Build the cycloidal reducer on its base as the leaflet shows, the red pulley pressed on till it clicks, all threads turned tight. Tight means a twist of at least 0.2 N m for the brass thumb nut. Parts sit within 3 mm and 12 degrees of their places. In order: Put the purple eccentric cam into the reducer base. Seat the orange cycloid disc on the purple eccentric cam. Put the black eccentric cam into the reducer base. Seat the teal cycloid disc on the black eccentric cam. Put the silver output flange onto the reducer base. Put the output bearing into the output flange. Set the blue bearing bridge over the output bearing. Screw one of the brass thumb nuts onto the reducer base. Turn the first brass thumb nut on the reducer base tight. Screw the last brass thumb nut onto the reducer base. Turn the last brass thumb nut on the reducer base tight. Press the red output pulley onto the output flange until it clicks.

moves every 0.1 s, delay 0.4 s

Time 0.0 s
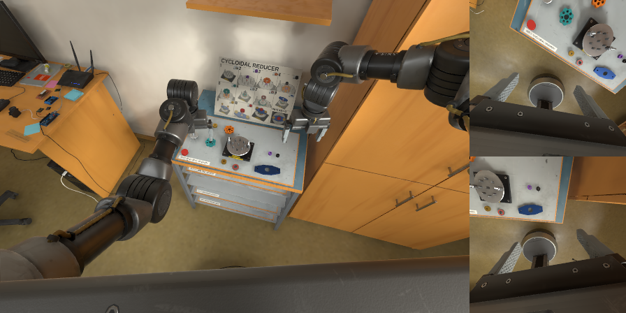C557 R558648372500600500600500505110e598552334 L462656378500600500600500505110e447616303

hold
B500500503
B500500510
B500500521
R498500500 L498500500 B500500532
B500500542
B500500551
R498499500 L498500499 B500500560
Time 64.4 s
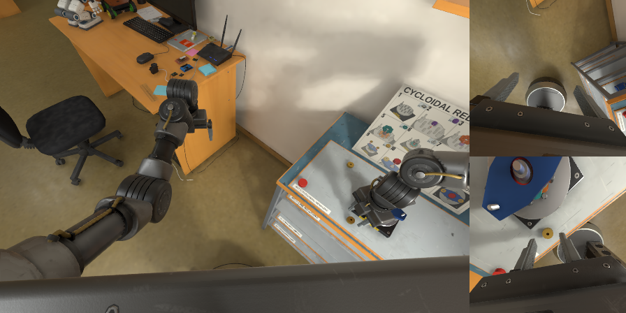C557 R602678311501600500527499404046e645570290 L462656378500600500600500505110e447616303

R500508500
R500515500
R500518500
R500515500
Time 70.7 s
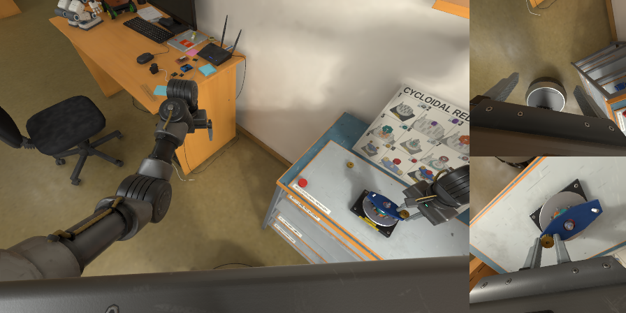C557 R635666310500600501471499596024e656558267 L462656378500600500600500505110e447616303

R499502500500562501500
R499502500500563501500
R499502500500563501500
R499501500500562501500e499500503
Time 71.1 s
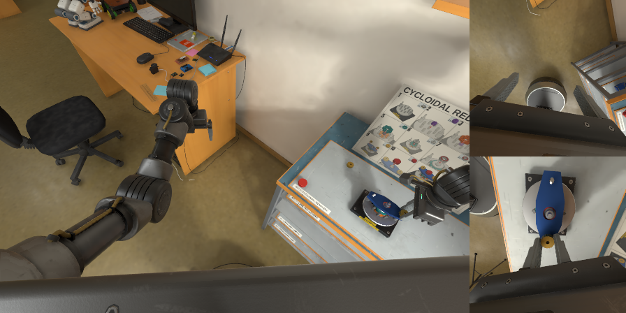C557 R635666310500600500556499583024e656558267 L462656378500600500600500505110e447616303

R499501500500562501500
R499502500500558501510
R499502500500537501507
R499502500500515501500
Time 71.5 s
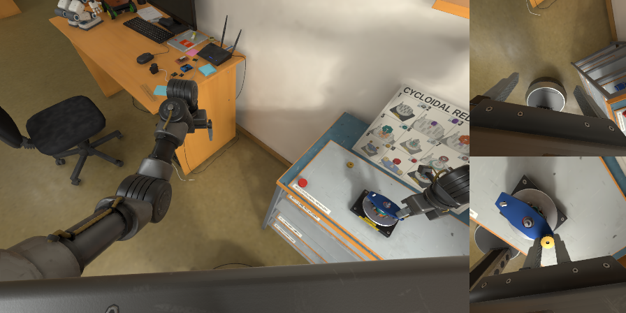C557 R635667310500600500600500508024e656559267 L462656378500600500600500505110e447616303

hold
R500499500500496500500
R500499500500475500500
R500499500500452500500
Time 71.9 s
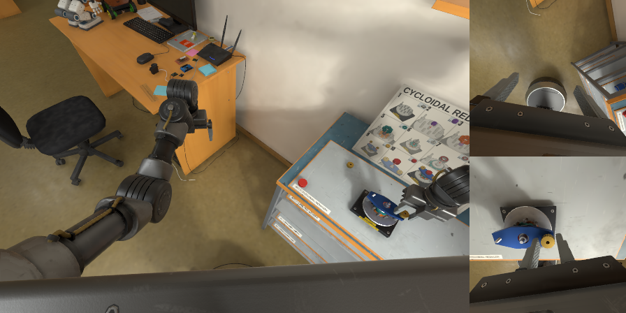C557 R635667310500600500584500445031e656559267 L462656378500600500600500505110e447616303

R500500499500441500500
R500500500500439500500
R500500500501438500500
R500499500501439500500
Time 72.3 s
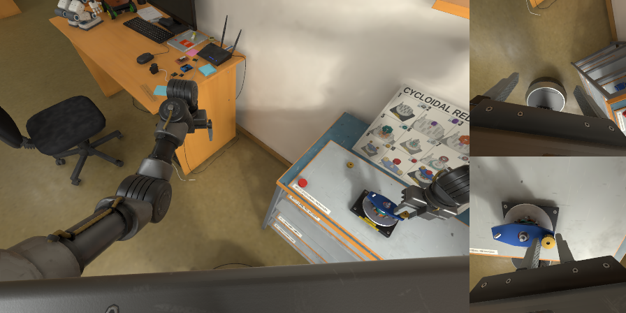C557 R635667310500600500594500466031e656559267 L462656378500600500600500505110e447616303

R500499499500439499500e500496503
R500499500500438499500
R500500501501438500500
R500500500500438500500
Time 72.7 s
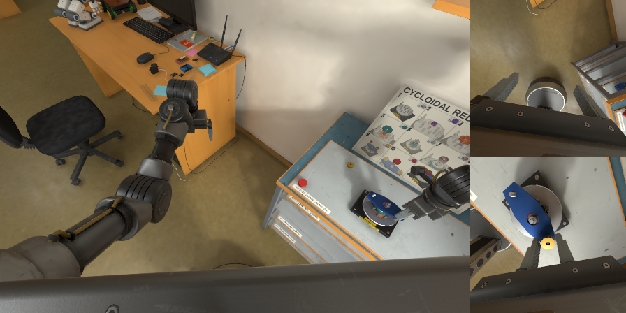C557 R635667310499600500586501551031e656559267 L462656378500600500600500505110e447616303

R500500500500438500500
R500499500501439500500
R500500499501438500500
R500500500501438499500
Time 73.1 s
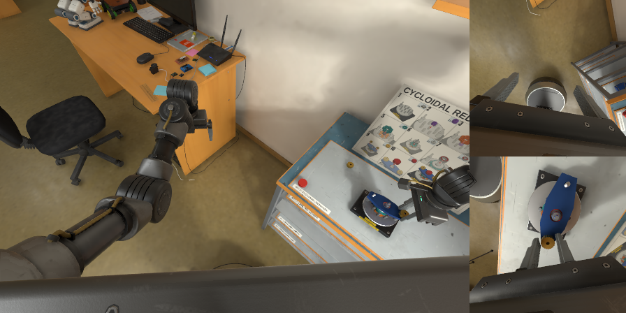C557 R635667310500600500514500599031e656558268 L462656378500600500600500505110e447616303

R499500500500439499500
R499499500500438500500
R500499500500438500500
R500500500500438500500e500497502
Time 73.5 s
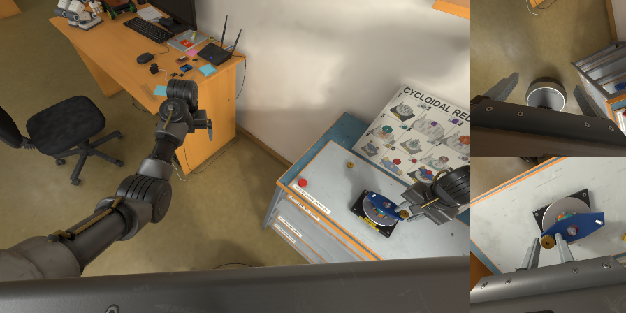C557 R635667310500600500432500573031e656558267 L462656378500600500600500505110e447616303

R500500499500438500500
R500499500500438500500
R500500499500439500500
R500500500501438500500
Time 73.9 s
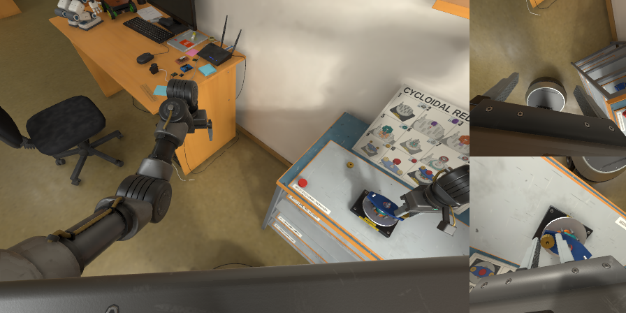C557 R635667310500600500400500493031e656558268 L462656378500600500600500505110e447616303

R500500500501438500500
R500499500500443500469
R500499500500463500500
R500500500500485500500
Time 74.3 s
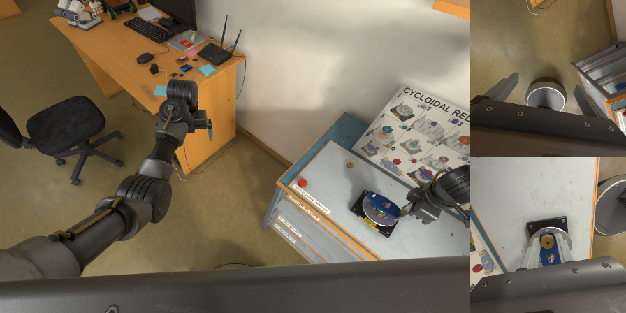C557 R635667310500600500443500418031e656558268 L462656378500600500600500505110e447616303

hold
hold
hold
hold
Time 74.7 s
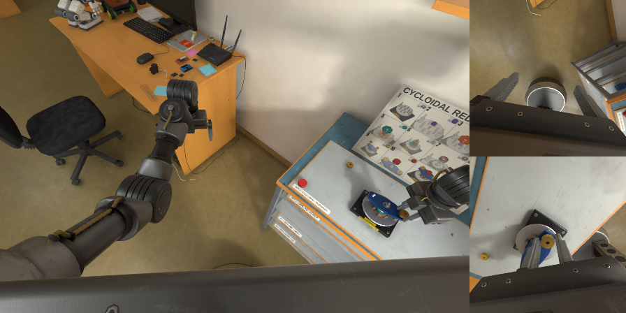C557 R635667310500600500506500400025e656558268 L462656378500600500600500505110e447616303

hold
R500500500500525500500
R500500500500550500500e500498502
R500500500500561500500
R499500500499561500500
R500500500499561500500
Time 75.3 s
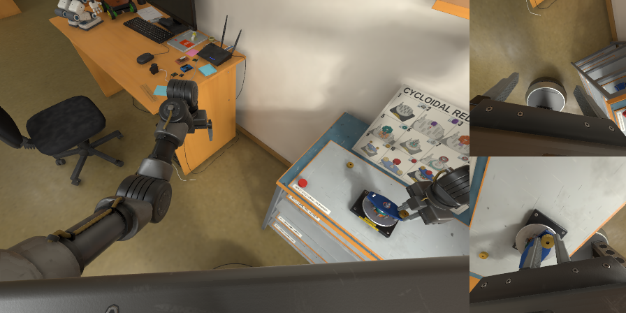C557 R635667310500600500503500400024e656558268 L462656378500600500600500505110e447616303

R500500500500561500500
R500500500500561500500
R500500500500562501500
R500500500500562500500
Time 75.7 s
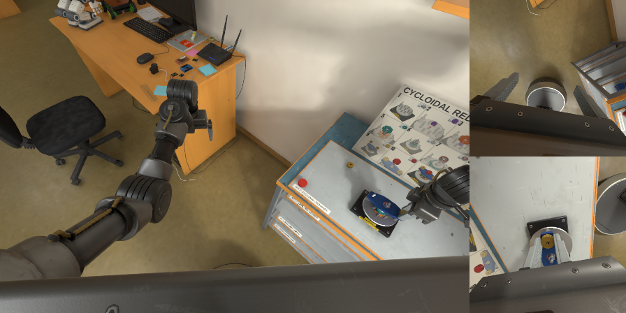C557 R635667310500600500425500434024e656557268 L462656378500600500600500505110e447616303

R499500500500563500500
R499500500500562500500
R500500500500561501500e500498501
R500500500500561501500
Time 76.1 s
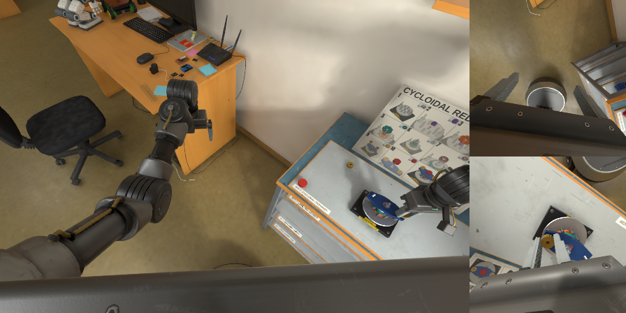C557 R635667310500600500401500516024e656558268 L462656378500600500600500505110e447616303

R500500500500561500500
R500500500500562500500
R500500500500562500500
R499500500500562500500
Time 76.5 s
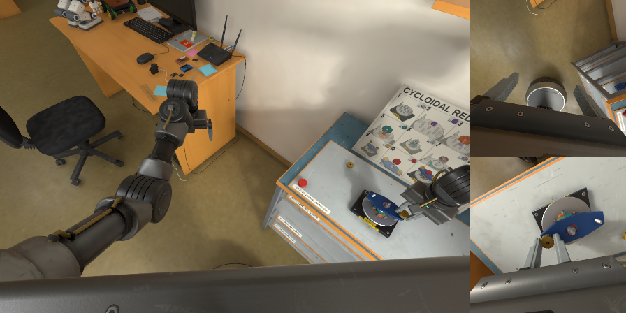C557 R635667310500600500451500587024e656558268 L462656378500600500600500505110e447616303

R499500500500562501500
R499500500500562501500
R499500500500562501500
R500500500499561501500
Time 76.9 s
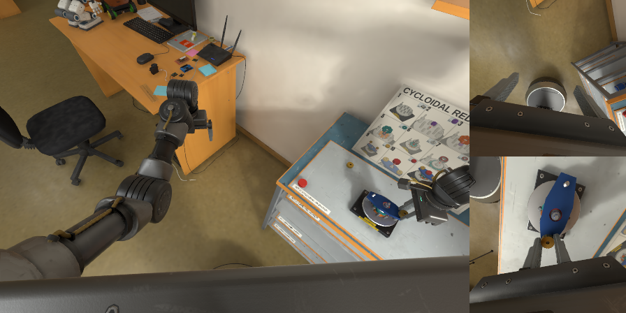C557 R635667310500600500537500593024e656559268 L462656378500600500600500505110e447616303

R500500500499562501500e500499502
R499500500500562500500
R499500500500557500510
R499500500500537501507
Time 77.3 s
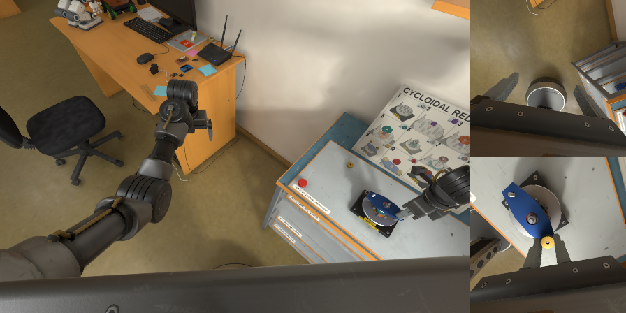C557 R635667310500600500595500530024e656559267 L462656378500600500600500505110e447616303

hold
R500500500500503500500
hold
hold
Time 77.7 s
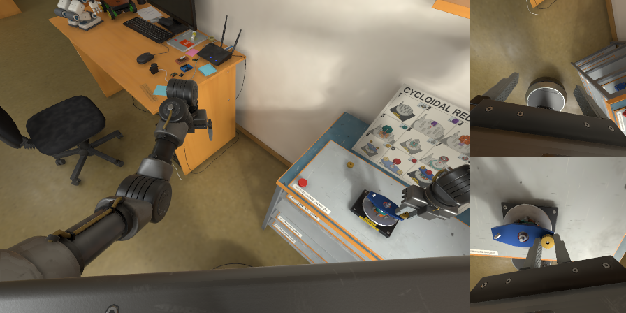C557 R635667310500600500586500449024e656559267 L462656378500600500600500505110e447616303

hold
hold
R499500500500495500500
R499500499500475500500
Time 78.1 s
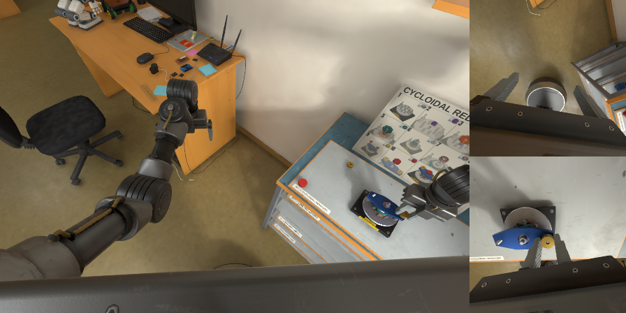C557 R635667310500600500583500444031e656559267 L462656378500600500600500505110e447616303

R500500500500453500500
R500500500500441500500
R500500500500438500500
R500500499501438500500
